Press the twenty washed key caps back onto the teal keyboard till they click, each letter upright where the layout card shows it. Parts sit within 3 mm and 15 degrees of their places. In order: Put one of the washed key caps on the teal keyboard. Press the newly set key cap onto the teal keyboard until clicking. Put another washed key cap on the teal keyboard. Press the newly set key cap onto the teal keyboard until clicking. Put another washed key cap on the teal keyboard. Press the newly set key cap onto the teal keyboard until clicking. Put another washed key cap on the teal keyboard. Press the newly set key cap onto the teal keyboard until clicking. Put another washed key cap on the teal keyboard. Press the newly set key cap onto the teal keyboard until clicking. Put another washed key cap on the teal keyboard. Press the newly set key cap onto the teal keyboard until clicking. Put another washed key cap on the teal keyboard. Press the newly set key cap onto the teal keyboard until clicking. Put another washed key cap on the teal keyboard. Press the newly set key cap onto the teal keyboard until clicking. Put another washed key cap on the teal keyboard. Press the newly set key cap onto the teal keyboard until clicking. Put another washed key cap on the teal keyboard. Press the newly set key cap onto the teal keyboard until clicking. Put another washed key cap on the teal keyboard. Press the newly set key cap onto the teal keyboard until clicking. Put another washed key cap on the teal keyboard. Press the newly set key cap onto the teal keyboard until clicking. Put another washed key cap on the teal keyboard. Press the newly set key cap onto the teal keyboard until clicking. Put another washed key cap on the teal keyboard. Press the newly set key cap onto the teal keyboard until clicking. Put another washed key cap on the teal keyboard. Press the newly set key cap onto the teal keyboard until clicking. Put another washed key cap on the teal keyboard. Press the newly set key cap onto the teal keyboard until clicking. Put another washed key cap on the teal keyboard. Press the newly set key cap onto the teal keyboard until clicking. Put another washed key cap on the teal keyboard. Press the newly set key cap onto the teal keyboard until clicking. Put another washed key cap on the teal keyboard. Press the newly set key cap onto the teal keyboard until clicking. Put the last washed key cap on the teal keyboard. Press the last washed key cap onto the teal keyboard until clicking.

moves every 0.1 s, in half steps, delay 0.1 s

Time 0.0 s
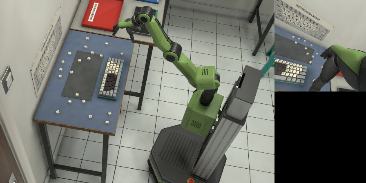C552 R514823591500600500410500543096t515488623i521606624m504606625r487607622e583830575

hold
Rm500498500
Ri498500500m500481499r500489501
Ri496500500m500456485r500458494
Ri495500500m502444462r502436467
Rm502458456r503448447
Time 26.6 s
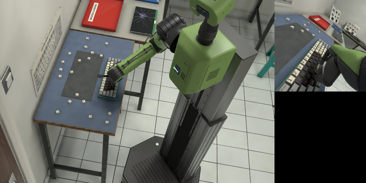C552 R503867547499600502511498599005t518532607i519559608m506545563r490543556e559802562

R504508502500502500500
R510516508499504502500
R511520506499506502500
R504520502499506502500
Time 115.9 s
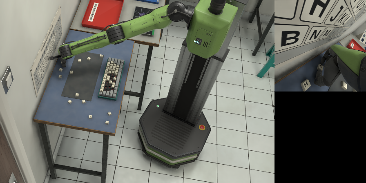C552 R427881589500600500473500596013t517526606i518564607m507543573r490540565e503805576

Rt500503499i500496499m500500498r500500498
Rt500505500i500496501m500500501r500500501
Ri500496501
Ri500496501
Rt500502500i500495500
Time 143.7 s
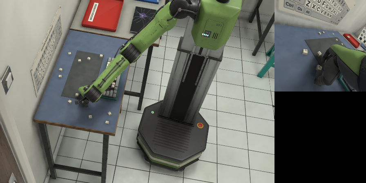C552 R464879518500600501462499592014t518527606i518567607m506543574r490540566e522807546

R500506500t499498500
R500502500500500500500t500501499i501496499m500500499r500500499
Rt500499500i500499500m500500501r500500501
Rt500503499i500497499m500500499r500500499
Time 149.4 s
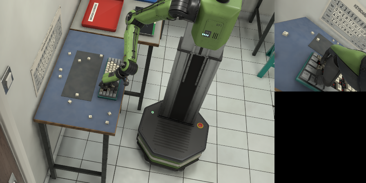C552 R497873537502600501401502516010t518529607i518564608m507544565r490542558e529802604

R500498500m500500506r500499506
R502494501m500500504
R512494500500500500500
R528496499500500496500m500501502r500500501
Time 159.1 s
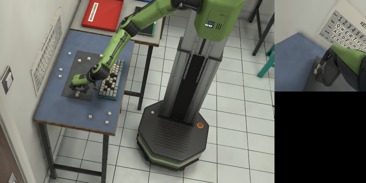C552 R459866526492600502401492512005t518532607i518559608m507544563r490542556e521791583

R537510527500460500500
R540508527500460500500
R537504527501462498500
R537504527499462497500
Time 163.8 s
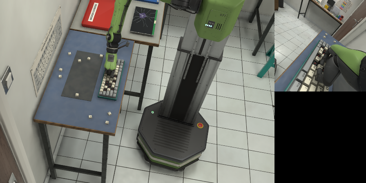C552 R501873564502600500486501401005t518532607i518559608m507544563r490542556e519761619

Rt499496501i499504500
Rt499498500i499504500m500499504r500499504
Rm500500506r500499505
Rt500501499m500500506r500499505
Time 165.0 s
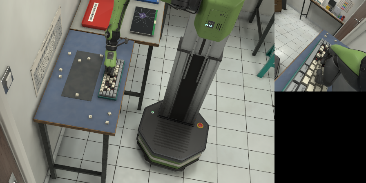C552 R501873569503600501489501401010t518529606i518565608m506543574r490540566e519760619

R501506498501504503500
R500508500501504503500i500500501
R502508501501502503500
R501506503
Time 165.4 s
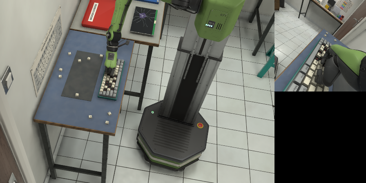C552 R501874569501600501487501401009t518530605i518563606m506543574r490540566e520761620

Ri499502503
hold
Rt500499502
R501496503502498496500i499503504
R500480500505496491500
R485470506507494488500t499492501i498511503
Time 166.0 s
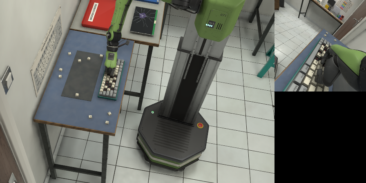C552 R502873569503600501488502401010t518529607i517565608m506543574r490540566e518759619

R458470518504498489500i499508499
R434478537502502492500t499494499i500505498
R418486553499508497500i501500498
R414488565497510501500i500499499
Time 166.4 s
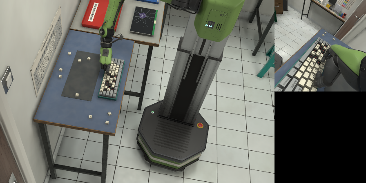C552 R494868573510599504489505401021t517522607i516573609m506543574r490540566e512754615

R416484570496512503500
R418480571497512505500
R422474571498514508500
R433474564498512508500
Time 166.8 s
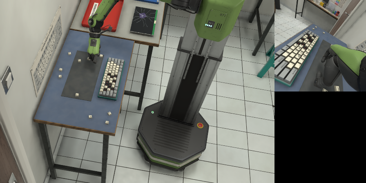C552 R476865587509600501481503402021t516522606i517572608m506543574r490540566e512756614

R452478549497510505500
R470486529498506504500
hold
hold
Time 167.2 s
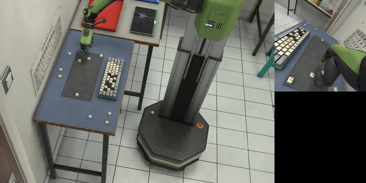C552 R465860598504600499474500404021t516522606i517572608m506543574r490540566e513759613

hold
R500506500e498504499
R500518500e498518499
R500534500e500534500
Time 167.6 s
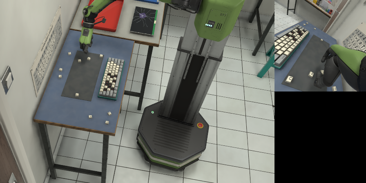C552 R465860598504600499474500404021t516522606i517572608m506543574r490540566e513760613

R500548500e502544501
R500556500e504550502
R498554499e504550502
R497548501e500546500
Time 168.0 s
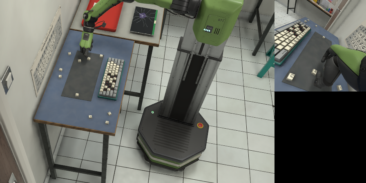C552 R465869598504600499473500404021t516522606i517572608m506543574r490540566e514768614

R497536501e496538498
hold
R500504500501500498500
hold
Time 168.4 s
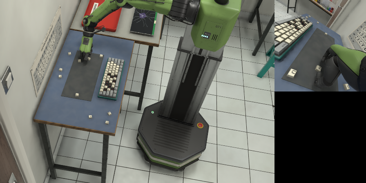C552 R464877598504600499474500404021t516522606i517572608m506543574r490540566e513777613

hold
hold
R500506500499502502500t501503500i501497500
R500510500501502503500t501505500i501495500
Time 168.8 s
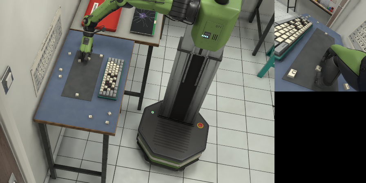C552 R465877598505600500473501404021t516522606i517572608m506543574r490540566e513776613

R503512499501502503500i501495500
R503512499501502503500i500496500
R502510501501502503500
R500506500t500501500
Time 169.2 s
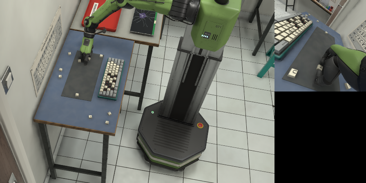C552 R465879598502600500472500404014t517527606i518567608m506543574r490540566e514778614

R500504500499500502500t499499499i500498499
Rt500502499i501496498m500500498r500500498
Rt500499500i500499500m500500501r500500501
Rt500502500i500498500m500500499r500500499
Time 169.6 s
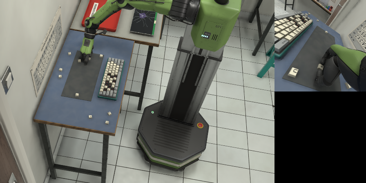C552 R465880598501600499471500404011t517528606i518564607m506543573r490540565e515778614

Rt500504501i500496501m500500502r500500501
hold
Rt500504500i500496500
Rt500503500i500495500
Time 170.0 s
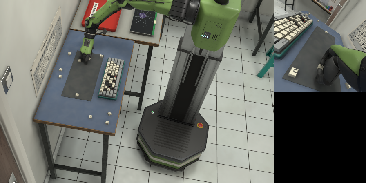C552 R465880598501600499471500404005t517532607i518560608m506543574r490540566e515778614

Rt500503500
Rt500500499i500498499m500501499
Rt501503497i501496497m500500497r500500497
hold
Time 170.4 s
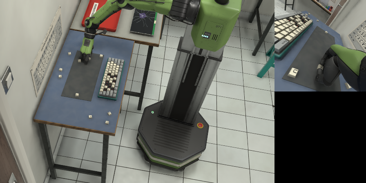C552 R465880598501600500471500404005t517531606i518559608m506544573r490540565e515778614

Rt501505498i501495498m500500497r500500497
Rm500500497r500500497
Ri501494497m500500497
Rm500500497r500500497
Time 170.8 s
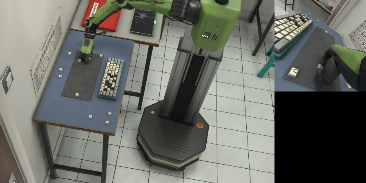C552 R465880598501600499471500404005t518532607i518560608m506543570r490540561e515778614

R500500500
R500490500m500500497r500501497e500490500
R500474500e500474500
R501458498m500500497r500501498e498458499
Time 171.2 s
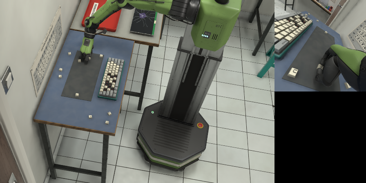C552 R465879598501600499471500404005t518532607i518560608m506543566r490541558e515778614

R503448499e498450499
R503444499t499504497m500501498r500501499e496448500
R502450501e498452499
R501460498e502458501
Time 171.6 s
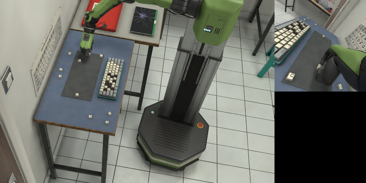C552 R465868598502600499472500404005t518532607i518560608m506544564r490542557e514768614

R503478499m500501499r500501499e502476501
hold
hold
hold
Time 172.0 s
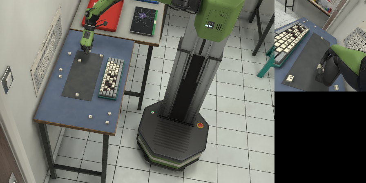C552 R465864598501600499471500404005t518532607i518560608m506545563r490543556e515763614

hold
R512504482501496498500
R529510464502492496500
R548514442504488493500
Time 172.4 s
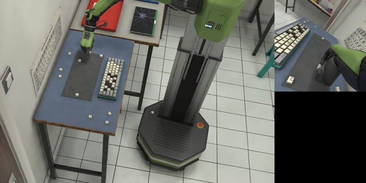C552 R468865594502600500474501403005t518532607i518560608m506545563r490543556e514761614

R561514426502486492500
R572512419502486492500
R576506419504486493500
R577500421503486495500
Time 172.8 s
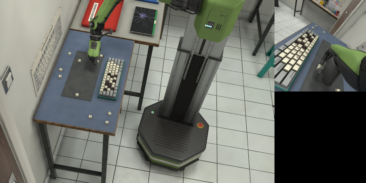C552 R480868580507600502482504402005t518532607i518560608m506545563r490543556e513758614

R580498425502488496500
R584500430500490500500
R587502441498492504500
R570510463496496507500
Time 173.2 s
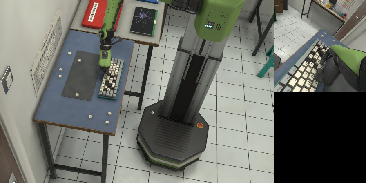C552 R497868565508600505491505401005t518532607i518560608m506545563r490543556e510754613

R548516483495500509500
R523514495
R507506499499500502500
hold
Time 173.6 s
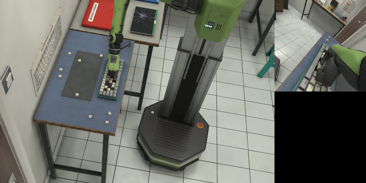C552 R506871561503600502491503400005t518532607i518560608m506545563r490543556e516759617

hold
R503502499497502501500
R504504502497504501500
R502506501497504501500
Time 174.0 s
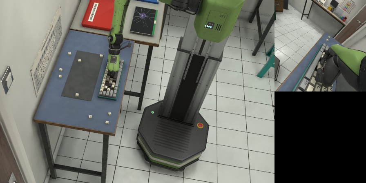C552 R506871561503600502491502400005t518532607i518560608m506545563r490543556e516759618

R500506500499504502500
R500508500
R500506500497502501500
hold
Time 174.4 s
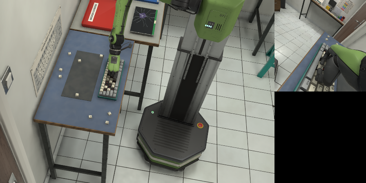C552 R506873561502600500488500401005t518532607i518560608m506545563r490543556e519762619

hold
hold
Rt500502499i501497499
Rt499500500i500499500
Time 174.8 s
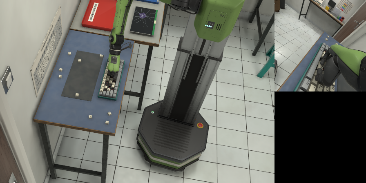C552 R506873561502600500488500401005t518532607i518560608m506545563r490543556e519762619

Rt500498500i500502500
Rt500497500i499503500
Rt500496500i499504500
Rt500499500i499504500m500499504r500498504
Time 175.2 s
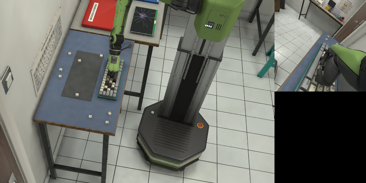C552 R506873561502600500488500401009t517530607i518562608m506545563r490543556e519762619

Rm500498507r500499505
Rm500498507r500499506
R500498500501500498500m500500506r500499506
R501494498m500500505
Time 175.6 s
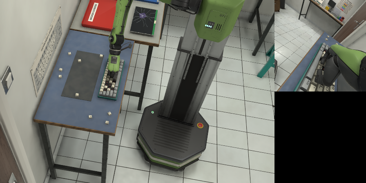C552 R506873561502600500488500401010t517529607i517565608m506543570r490541562e519762619

R501494507502498496500r500499503
R499496527502494496500m500500502r500500502
R499502531502496496500r500500501
R501506519500500500500
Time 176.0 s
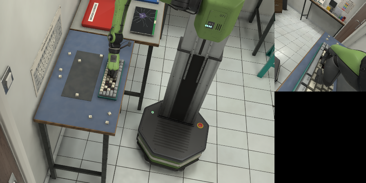C552 R506872565504600501490502400010t517529607i517565608m506543574r490540566e518760619

R502508505
R500508500500502504500
R500508500i500499500
R500508500503502504500
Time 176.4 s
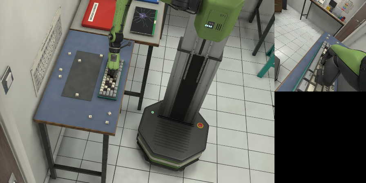C552 R506874566503600500489501401009t517529607i518564607m506543574r490541566e520762620

R501508503501502503500
R500508504
hold
Ri500501502
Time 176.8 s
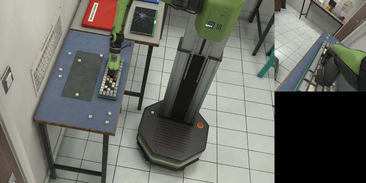C552 R506874565502600500488500401009t517530605i518564606m506543574r490541566e520762620

Ri500501503
R500502504
R500488504t501499503i499502504e504484502
R500470504e505468503
R501456503t500499501e504456502
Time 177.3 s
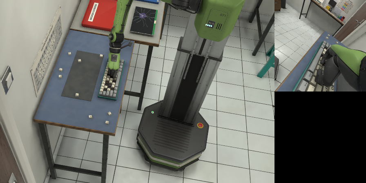C552 R505872566502600501488501401010t518529607i517565609m506543574r490541566e520761620

R504458502t500500499i500500499e500458500
R502472501i500499498e500472500
R500490500
hold
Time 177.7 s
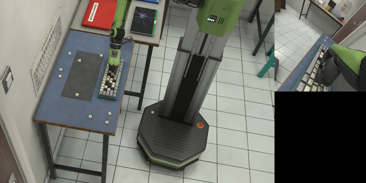C552 R506865566501600501488501401010t518529607i517565608m506543574r490541566e521753620

hold
hold
hold
R490502490500508500500t499493501i499507500
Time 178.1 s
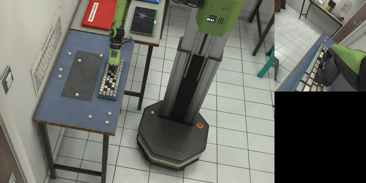C552 R506866566501600501488501401010t518529607i517565608m506543574r490541566e521753620

R475504479500516500500
R460508469502526501500t499494500
R451508464501534503500
R449508460501538503500
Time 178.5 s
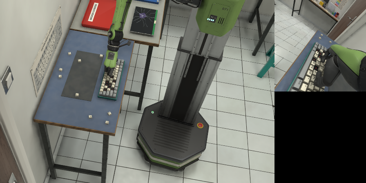C552 R499867561501600501474501403020t517522607i517571608m506543574r490541566e521756619

R449506460499538502500
R448506462498538504500
R448504462500536504500
R449502463500536504500
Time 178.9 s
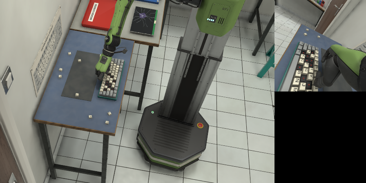C552 R487868553500600500446500416020t517522607i517572608m506543574r490541566e521762614

R451502464498538504500
R453504465497538505500
R453504465497536505500
R453504465497536505500
